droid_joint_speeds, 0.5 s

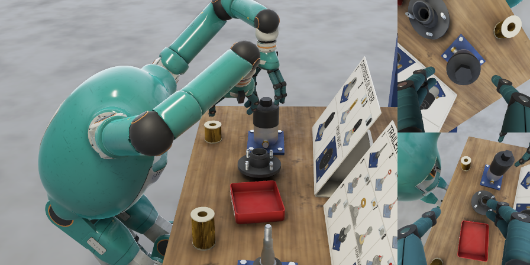R joints 145 79 -78 107 147 -85 37, 387 -91 251, -26 49 -83, 88 48 0, 85, tips 0 -52 145, 12 50 147, -12 50 147. L joints -11 142 68 103 -52 91 -163, 437 189 180, 0 0 -100, -78 63 0, 105, tips 0 61 145, 12 -61 147, -12 -60 147. Torso joints 307. Base. Camera 684 -1380 870, -26 85 -46, 96 27 -5

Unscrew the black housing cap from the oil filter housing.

[0.00, 0.00, 0.00, 0.00, 0.00, 0.00, 0.00, 0.32, 0.000, 0.000, 0.000, 0.000, 0.000, 0.000, 0.000, 0.000, 0.000, -0.13, -0.03, -0.10, 0.21, -0.13, -0.27, -0.02, 0.34, 0.000, -0.017, -0.002, 0.000, 0.024, -0.002, 0.000, 0.026, -0.001, -0.001, 0.000, 0.000, 0.000]
